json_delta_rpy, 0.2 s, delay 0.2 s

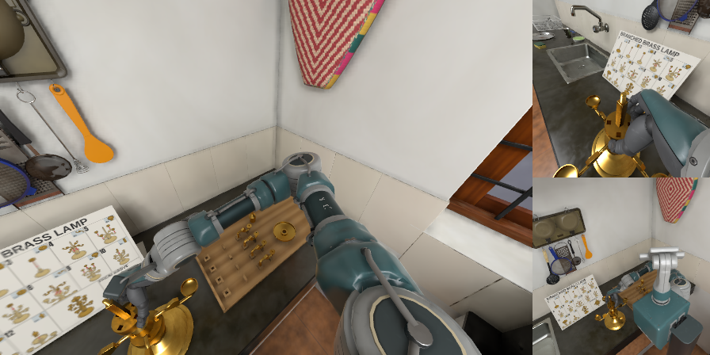R 412 99 217, -28 44 -86, 86 51 -1, 39, tips 13 9 124, 13 82 126, 6 45 63, -10 43 56, -22 42 51. Base. Head -40 38. Camera 120 -59 701, 60 -51 -62, -64 -77 0

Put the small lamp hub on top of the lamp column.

{"arm": {"position": {"x": 0.7, "y": -1.6, "z": 1.1}, "rotation": {"roll": 0.4, "pitch": 0.4, "yaw": -0.5}, "grip": 0.52, "thumb": {"thumb_x": 1.0, "thumb_y": -5.4, "thumb_z": 0.0}, "index": {"index_x": 1.0, "index_y": 4.6, "index_z": 0.1}, "middle": {"middle_x": 0.0, "middle_y": -2.0, "middle_z": 7.1}, "ring": {"ring_x": 0.1, "ring_y": -1.2, "ring_z": 3.2}, "little": {"little_x": -0.4, "little_y": -2.0, "little_z": 4.9}}}
